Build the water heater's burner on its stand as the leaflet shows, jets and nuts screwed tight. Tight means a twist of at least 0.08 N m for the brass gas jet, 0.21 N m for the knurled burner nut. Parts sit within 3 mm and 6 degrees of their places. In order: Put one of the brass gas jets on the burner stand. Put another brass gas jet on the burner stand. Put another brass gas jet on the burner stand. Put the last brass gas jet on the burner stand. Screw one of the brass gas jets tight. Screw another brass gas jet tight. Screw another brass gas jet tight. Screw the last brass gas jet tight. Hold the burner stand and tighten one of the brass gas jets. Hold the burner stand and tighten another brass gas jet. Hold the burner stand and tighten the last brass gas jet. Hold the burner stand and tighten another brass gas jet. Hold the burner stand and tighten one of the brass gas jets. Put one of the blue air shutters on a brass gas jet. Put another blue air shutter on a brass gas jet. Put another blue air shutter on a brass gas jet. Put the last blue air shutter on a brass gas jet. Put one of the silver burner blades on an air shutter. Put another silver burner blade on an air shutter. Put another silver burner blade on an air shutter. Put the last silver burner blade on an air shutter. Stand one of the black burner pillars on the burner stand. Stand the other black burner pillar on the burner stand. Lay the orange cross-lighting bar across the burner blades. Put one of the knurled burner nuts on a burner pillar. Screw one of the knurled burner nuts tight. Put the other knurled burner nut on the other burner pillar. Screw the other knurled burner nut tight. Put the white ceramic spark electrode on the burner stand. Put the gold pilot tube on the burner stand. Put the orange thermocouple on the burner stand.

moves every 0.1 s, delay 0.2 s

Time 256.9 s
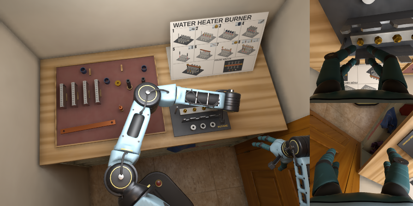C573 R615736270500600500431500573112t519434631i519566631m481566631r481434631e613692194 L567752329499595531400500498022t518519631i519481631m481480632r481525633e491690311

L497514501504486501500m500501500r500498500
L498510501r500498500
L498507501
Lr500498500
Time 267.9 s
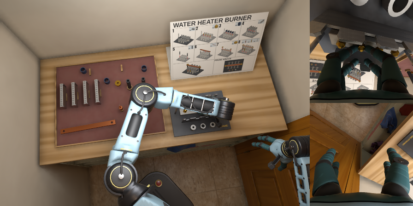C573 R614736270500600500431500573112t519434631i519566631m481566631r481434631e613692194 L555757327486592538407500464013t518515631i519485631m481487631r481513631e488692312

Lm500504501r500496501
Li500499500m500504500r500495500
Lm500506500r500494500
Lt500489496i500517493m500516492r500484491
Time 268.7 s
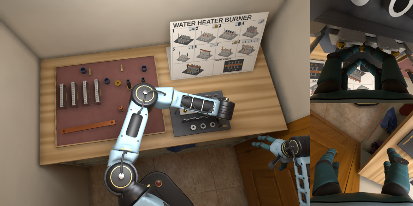C573 R615736270500600500432500573112t519434631i519566631m481566631r481434631e613692194 L555757327486592538407500464009t518513630i519488630m481495630r481505630e488692312

L500502501500510500500
L500502501500516500500
L501502501501519500500
L501502501501520500500
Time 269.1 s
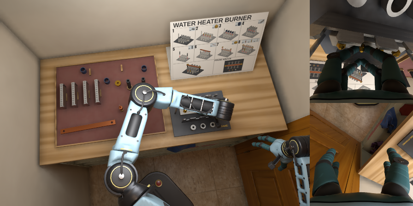C573 R615736270500600500432500573112t519434631i519566631m481566631r481434631e613692194 L556757327489592538404501471008t519513629i519488630m481495630r481505630e487692312

L501502500500521501500
L501502499500521501500
L501502499500521501500
L501502499500517500500t500486494i500522489m500521487r500479487
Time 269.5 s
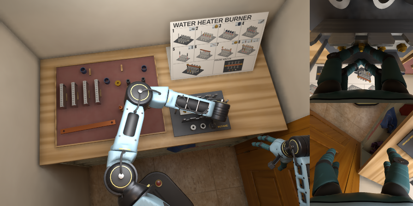C573 R615736270500600500431500573112t519434631i519566631m481566631r481434631e613692194 L556757328498592540400501493008t519513629i519488630m481495630r481505630e483691313

L500502499500512500500t499500500i500501500m500501500r500501500
L500503499t499502500i500498500m500498500r500502500
Lt499504500i500496500m500496500r500504500
Lt500503500i500496500
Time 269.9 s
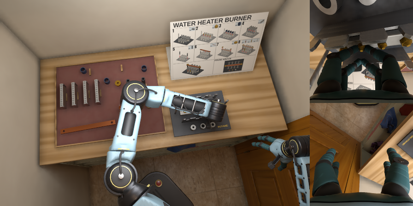C573 R614736270500600500431500573112t519434631i519566631m481566631r481434631e613692194 L557757328504591540400501507011t519514630i519487630m481494631r481507631e481691313

hold
L499502499t500502501m500498500
Lt500503501i500496501
L499499499500496500500i500496501
L498494499500489500500i500496501
L497488500500483500500t501503500i500496501e509493500
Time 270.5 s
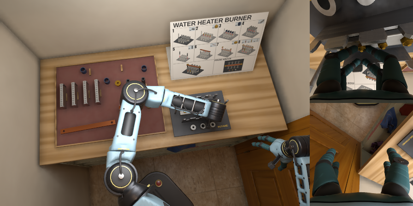C573 R615736270500600500432500573112t519434631i519566631m481566631r481434631e613692194 L557757327504592540400501509016t518516629i519484629m481490630r481510630e481691313

L498482499500482500500t501500500i500501500m500493500r500507500e510491500
L498483499501485500500t500498500i500501500r500508500e508492500
Lt500499501m500493501
Li500500501r500504501
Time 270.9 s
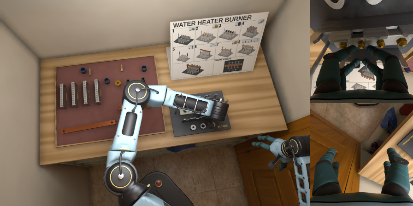C573 R615736270500600500432500573112t519434631i519566631m481566631r481434631e613692194 L556753327497592540400501492021t519519630i519482630m481487631r481513630e483689313

hold
Lm500499500
hold
L497500499
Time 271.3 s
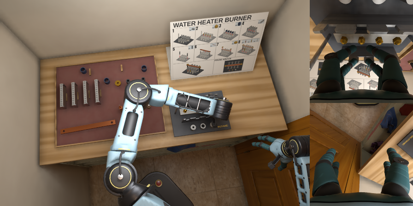C573 R615736270500600500432500573112t519434631i519566631m481566631r481434631e613692194 L556751328495591540401501486020t519518631i519482631m481482631r481518631e484688313

L487497498500500501500
L475496497
L468498496
L469503495
L478505496
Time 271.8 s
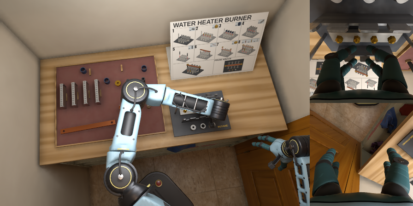C573 R615736270500600500431500573112t519434631i519566631m481566631r481434631e613692194 L550750327495591541401500486020t519518631i519482631m481482631r481518631e478688314

hold
hold
hold
hold
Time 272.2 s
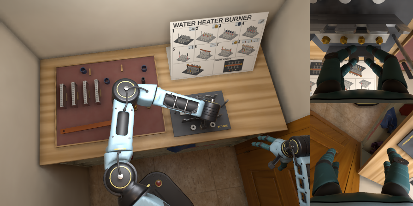C573 R615736270500600500432500573112t519434631i519566631m481566631r481434631e613692194 L545751326494591540401500486020t519518631i519482631m481482631r481518631e473688314

L500507499500496500500
L499513499500491500500
L499517499500484500500
L498516499500479500500
L498512499500483500500
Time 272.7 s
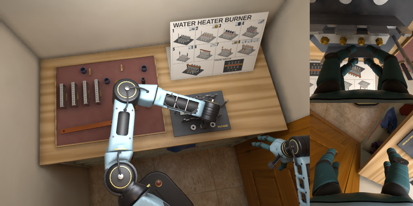C573 R615736270500600500431500573112t519434631i519566631m481566631r481434631e613692194 L545754326492591540402500481020t519518631i519482631m481482631r481518631e475690314

L498508498500490500500t500496500i500505500m500505500r500494500
hold
L498504499t500496500i500505500m500505500r500494500
Lt500501500i500506500m500505500r500494500
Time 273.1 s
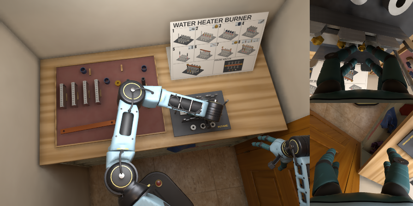C573 R615736270500600500431500573112t519434631i519566631m481566631r481434631e613692194 L544757326485591538407500464017t519516631i519483631m481484631r481516631e478691313

Lt500501500m500505500r500494500
Li500506500m500505500r500494500
Li500506500m500505500r500494500
L498504500500500501500m500505500
